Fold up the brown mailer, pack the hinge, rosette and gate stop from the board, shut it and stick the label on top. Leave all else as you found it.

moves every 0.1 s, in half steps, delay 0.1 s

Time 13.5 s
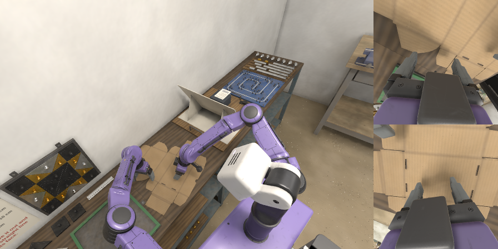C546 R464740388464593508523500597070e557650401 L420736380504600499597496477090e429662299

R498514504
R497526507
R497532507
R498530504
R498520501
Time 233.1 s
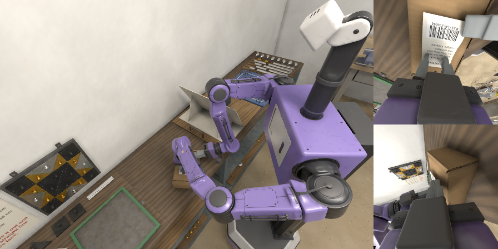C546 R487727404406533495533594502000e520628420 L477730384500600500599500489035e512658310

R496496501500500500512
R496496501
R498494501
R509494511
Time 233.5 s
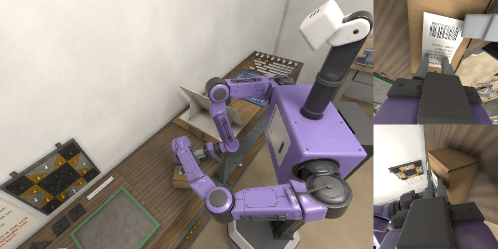C546 R487726404406533495533594502012e520627420 L477730384500600500599500489035e512658310

R522490519
R533488529e501496509
R541482530498500501511e499494520
R558468534e502486513
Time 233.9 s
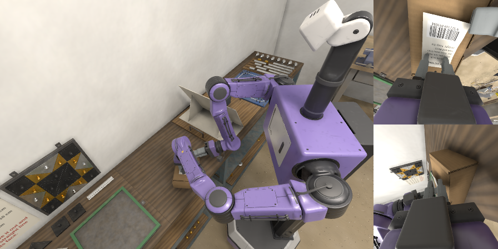C546 R490724407406533495533594502013e520626421 L477730384500600500599500489035e512659310

R574452533500500500536
R581438533e511462483 L502496503
R576436529e509462496 L503488508
R554450520e506470506 L504484524
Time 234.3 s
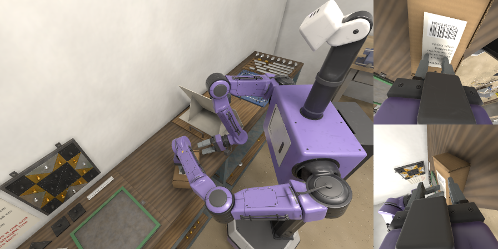C546 R502717412406533495533594502059e521621421 L477730384500600500599500489035e512658310

Re503484508 L505486540
R512488504 L505494547
L505504544
L504514531
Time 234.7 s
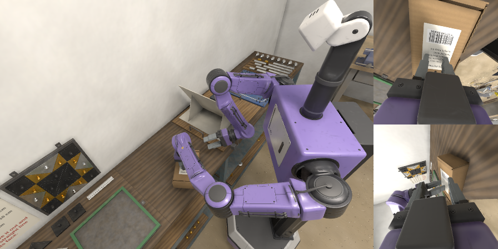C546 R507712414406533495533594502059e522619422 L478728390500600500599500488035e512658316

L502520518
L501518509
L501508504
L502498506
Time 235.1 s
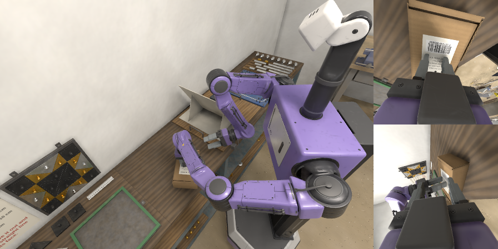C546 R507712414406533495533594502059e522619422 L478730393500600500599500488035e513658319

L502488511
L503484527
R501500502 L506486542e510500537
L507494548
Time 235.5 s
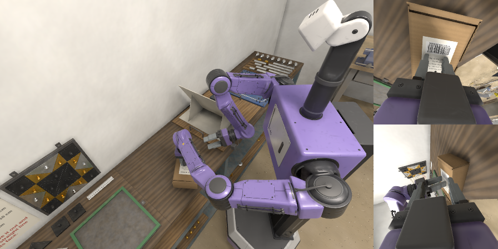C546 R507712414406533495533594502059e522619422 L478729395500600500599500488035e513657322

L506504546
R500500500 L505514533
L502520521
L501516509
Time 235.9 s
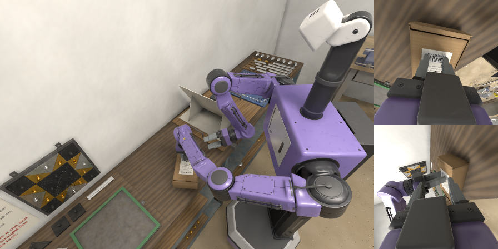C546 R507712414406533495533594502059e522619422 L479730402500600500599499488035e516658329

L499506503
L500492500
L499474498
L498452482
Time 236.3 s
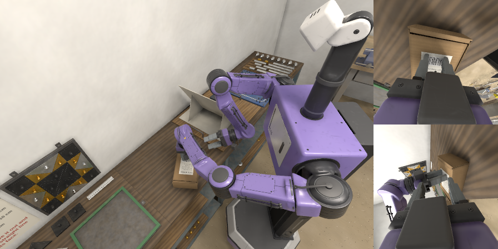C546 R507712414406533495533594502059e522619422 L479730403500600500599500488035e516658329

L496434464500500500505e479476447
L494424444
L494416432500500500510
L491412427
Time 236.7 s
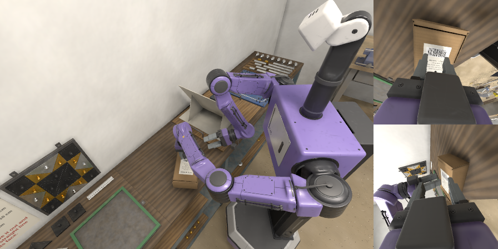C546 R507712414406533495533594502059e522619422 L479720397500600500599500488050e512653319

L491406424500500500510e481450417
L492404422e487452418
L493406423e493454421
L495432441499500498500
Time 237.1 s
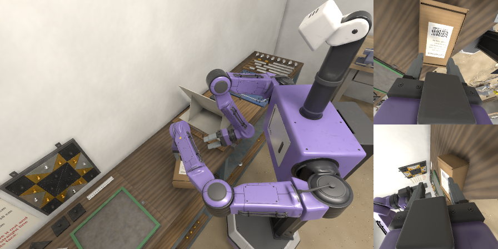C546 R507712414406533495533594502059e522619422 L477705385499600500599501488060e509645306

L497460466
hold
hold
hold
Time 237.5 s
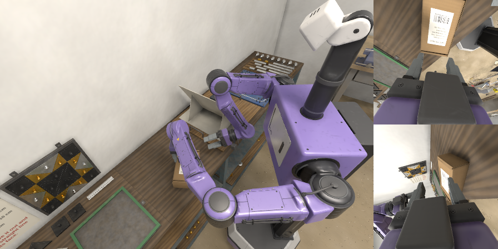C546 R507712414406533495533594502059e522619422 L476699380500600500599500488060e509643302

hold
hold
hold
R501498497
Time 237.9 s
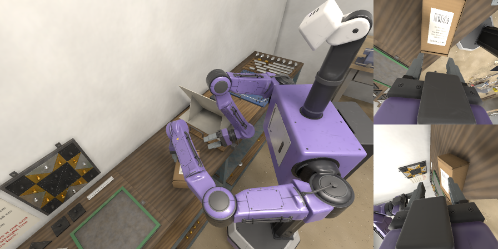C546 R507712414406533495533594502059e522619422 L476699380500600500599500488060e509643302

hold
hold
R502500499
hold
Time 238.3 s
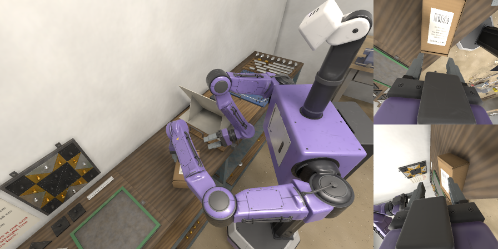C546 R507712413406533495533594502059e522619422 L476699380500600500599500488060e509643302

hold
hold
hold
hold
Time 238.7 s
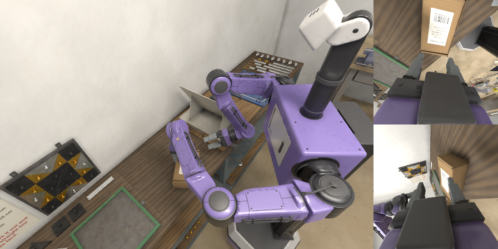C546 R507712413406533495533594502059e522619421 L476699380500600500599500488060e509643302

hold
hold
hold
hold
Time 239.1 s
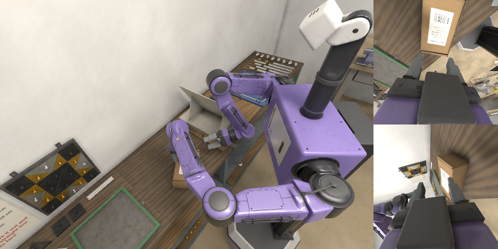C546 R507712413406533495533594502059e522619421 L476699380500600500599500488060e509643302

done
